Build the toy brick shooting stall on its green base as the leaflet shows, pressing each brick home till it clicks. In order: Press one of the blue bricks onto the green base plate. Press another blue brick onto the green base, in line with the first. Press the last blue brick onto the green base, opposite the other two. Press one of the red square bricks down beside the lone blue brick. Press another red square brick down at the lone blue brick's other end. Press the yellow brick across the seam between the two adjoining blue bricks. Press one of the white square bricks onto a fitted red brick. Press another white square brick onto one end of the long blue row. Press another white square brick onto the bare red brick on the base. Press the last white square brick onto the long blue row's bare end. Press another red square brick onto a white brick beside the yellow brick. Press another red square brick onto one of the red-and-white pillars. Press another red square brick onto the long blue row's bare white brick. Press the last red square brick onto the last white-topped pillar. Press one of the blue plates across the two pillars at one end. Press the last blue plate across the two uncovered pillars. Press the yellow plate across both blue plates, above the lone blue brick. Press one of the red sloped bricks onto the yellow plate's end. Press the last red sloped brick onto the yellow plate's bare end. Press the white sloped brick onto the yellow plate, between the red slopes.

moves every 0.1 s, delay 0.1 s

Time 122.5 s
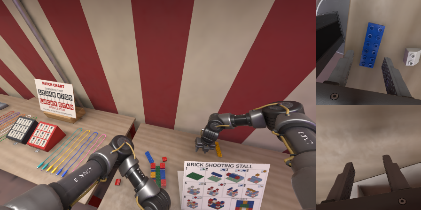C540 R577682339500600500599500483046e616571315 L488692252500600500527500596046e456607302 E494540

R552505518
R552505518e514497489
R551505518e512501489
R551506518e509508491
R548508516
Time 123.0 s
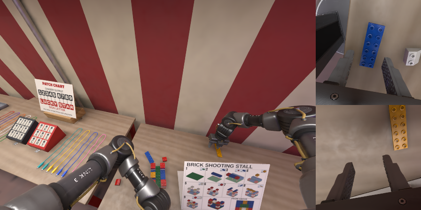C540 R604685349500600500599500483046e624572309 L488692252500600500527500596046e456607302 E494540

R543511515
R531515511
R519517507
R507511503
R502504501
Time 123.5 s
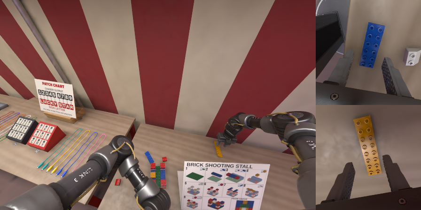C540 R619692353500600500599500483046e622578309 L488692252500600500528500596046e456607302 E494540

hold
hold
hold
L500511502
L501521503
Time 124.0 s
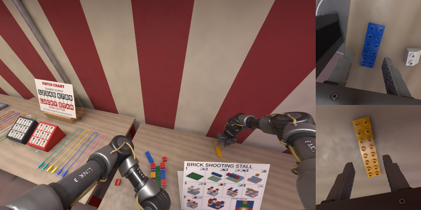C540 R619692354500600500599500483046e621578309 L488694253500600500528500596046e455608301 E494540

L500526503
R500499500 L500524502e484517491
L500520501e484518490
L500515500e486515491
L500509500
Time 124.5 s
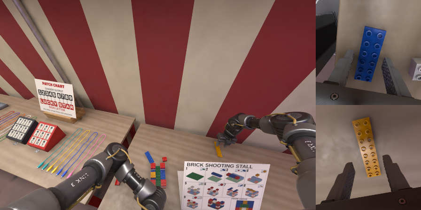C540 R619692354500600500599500483046e622578309 L488705254499600500528501596046e448617297 E494540

hold
hold
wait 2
L499500499
hold
hold
